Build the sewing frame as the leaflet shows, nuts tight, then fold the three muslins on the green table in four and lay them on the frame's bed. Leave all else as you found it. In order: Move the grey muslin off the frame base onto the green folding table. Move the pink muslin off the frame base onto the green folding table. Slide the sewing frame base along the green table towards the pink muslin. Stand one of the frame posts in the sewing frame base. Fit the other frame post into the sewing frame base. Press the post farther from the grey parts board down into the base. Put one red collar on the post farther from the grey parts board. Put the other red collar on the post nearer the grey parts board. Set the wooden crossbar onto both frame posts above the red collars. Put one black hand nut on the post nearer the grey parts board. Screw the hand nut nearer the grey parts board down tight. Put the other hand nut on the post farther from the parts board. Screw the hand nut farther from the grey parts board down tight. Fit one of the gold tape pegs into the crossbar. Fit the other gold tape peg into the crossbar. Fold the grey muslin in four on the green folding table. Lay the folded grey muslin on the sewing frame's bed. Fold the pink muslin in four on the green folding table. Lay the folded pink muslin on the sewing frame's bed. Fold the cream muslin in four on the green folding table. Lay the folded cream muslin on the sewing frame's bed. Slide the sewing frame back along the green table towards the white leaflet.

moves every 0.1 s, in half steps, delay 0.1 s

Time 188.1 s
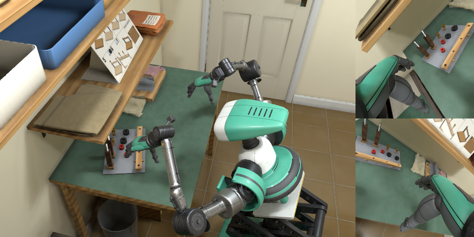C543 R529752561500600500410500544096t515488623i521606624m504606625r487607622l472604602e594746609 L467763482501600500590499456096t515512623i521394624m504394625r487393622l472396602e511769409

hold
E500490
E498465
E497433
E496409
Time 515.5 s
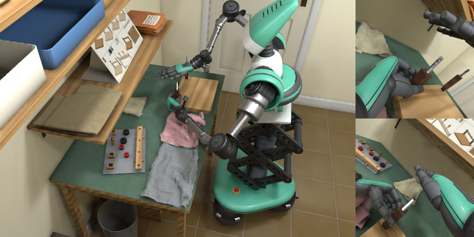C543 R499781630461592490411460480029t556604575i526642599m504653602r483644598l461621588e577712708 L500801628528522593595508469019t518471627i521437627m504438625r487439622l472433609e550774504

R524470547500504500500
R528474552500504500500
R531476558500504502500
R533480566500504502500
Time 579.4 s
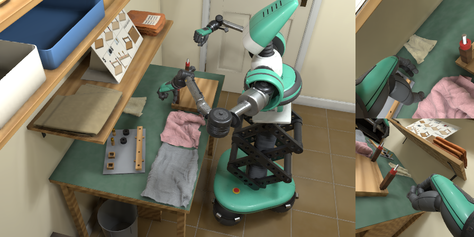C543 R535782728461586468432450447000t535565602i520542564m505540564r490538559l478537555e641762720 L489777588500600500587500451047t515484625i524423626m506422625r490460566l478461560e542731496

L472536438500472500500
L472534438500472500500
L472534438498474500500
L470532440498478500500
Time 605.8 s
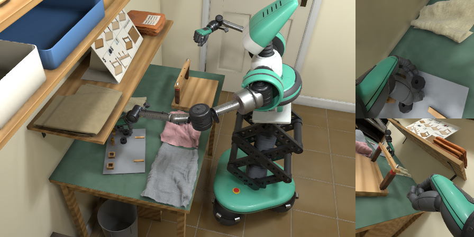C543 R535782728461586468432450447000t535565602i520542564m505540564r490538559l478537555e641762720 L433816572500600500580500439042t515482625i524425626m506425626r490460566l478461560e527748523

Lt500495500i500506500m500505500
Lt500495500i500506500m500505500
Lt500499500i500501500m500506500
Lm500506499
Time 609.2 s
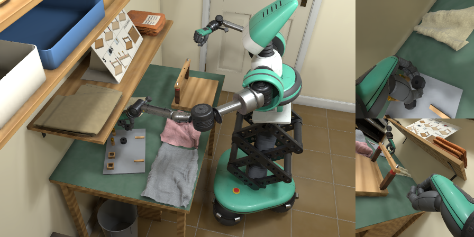C543 R535782728461586468432450447000t535565602i520542564m505540564r490538559l478537555e641762720 L437807572500600500581500442028t515477625i524432626m506434625r490458556l478459551e529743517

L560496511500492500500
L567496512500492498500
L569496513500490498500
L569496513500490498500
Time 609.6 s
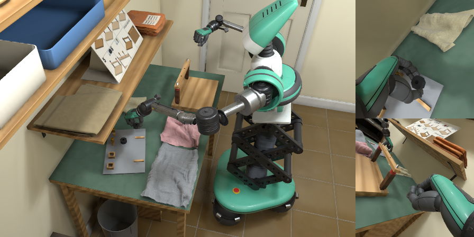C543 R535782728461586468432450447000t535565602i520542564m505540564r490538559l478537555e641763720 L449806574499600500585501447028t515477625i524432626m506434625r490458556l478459551e533740507

L565496516502490500500
L561494517502492500500
L553492518500490498500
L548488519500486498500
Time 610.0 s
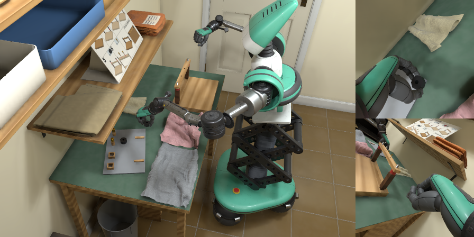C543 R535782728461586468432450447000t535565602i520542564m505540564r490538559l478537555e641763720 L462806577499600501588501453028t515477625i524432626m506434625r490458556l478459551e538739501

L544482521500484500500e503488495
L544476523500482500500
L543470526500482498500
L541468526500482498500
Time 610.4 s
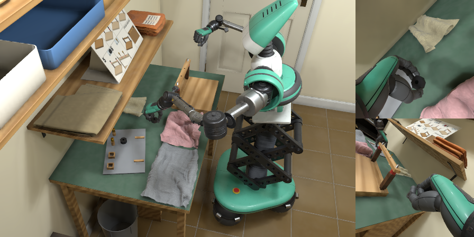C543 R535782728461586468432450447000t535565602i520542564m505540564r490538559l478537555e641762720 L472802581499600500593501463028t515477625i524432626m506434625r490458556l478459551e539737499

L539466526500484500500
L539462528500484500500
L537460531500482498500
L535460531500482498500
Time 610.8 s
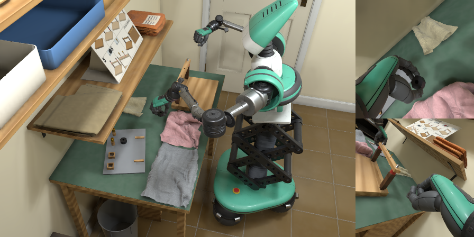C543 R535782728461586468432450447000t535565602i520542564m505540564r490538559l478537555e641762720 L480795587499600500597501475028t515477625i524432626m506434625r490458556l478459551e538735501

L531462532500482500500
L530462534500482500500
L526462536500482500500
L524464537500482498500e475478545
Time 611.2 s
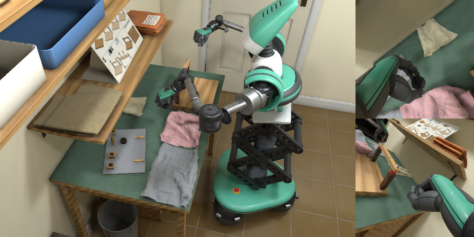C543 R535782728461586469432450447000t535565602i520542564m505540564r490538559l478537555e641762720 L487787593499600501599501488028t515477625i524432626m506434625r490458556l478459551e534733506

L522462537500482500500
L522458537500482500500
L520460539500482500500
L520458539500482500500
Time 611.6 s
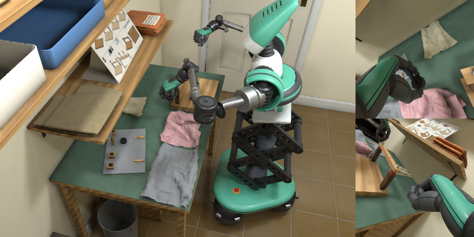C543 R535782728461586468432450447000t535565602i520542564m505540564r490538559l478537555e641762720 L492779601499600501600501501028t515477625i524432626m506434625r490458556l478459551e529729515

L521460541500482500500
L519464544500482498500
L517470546500482500500i498509497m501504499r500499499e484480565
L517476546498482500500e486480567
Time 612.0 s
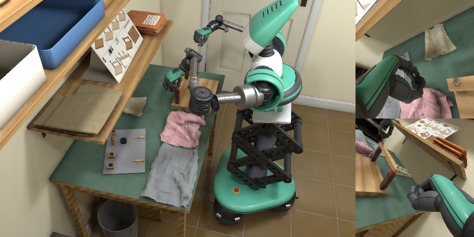C543 R535782728461586469432450447000t535565602i520542564m505540564r490538559l478537555e641762720 L496771610500600501599500514028t515477625i524432626m506434625r490458556l478459551e525726526

L517484546498484500500e490484564
L515492546500484500500e494482562
L513496545502486500500e501468555
L511500541500490500500e504466548
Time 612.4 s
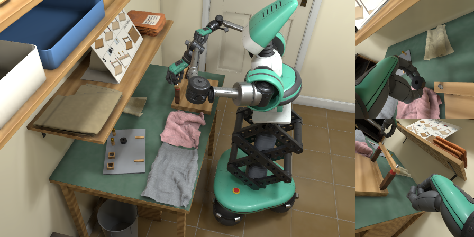C543 R535781728461586469432450447000t535565602i520542564m505540564r490538559l478537555e641762720 L499768619500600500597500526028t515477625i523433625m507434625r490457556l478459551e523722539

L508498535500492500500e505472544
L509504529500494500500e504484536
L506500523502496500500e503492530
L505500517502496500500e501498522
